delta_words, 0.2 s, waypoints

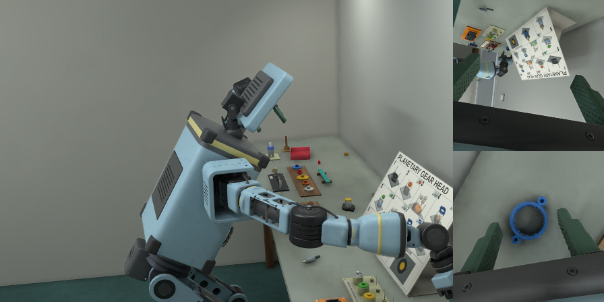R 545 798 1108, 37 86 -36, -71 1 -71, 67. L 135 492 1965, 45 62 -65, 87 -12 49, 110. Base. Camera 1645, -2 29 96, 100 8 0

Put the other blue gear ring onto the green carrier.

R right 6 down 18 near 3 cw 1 L right 0 B500500500
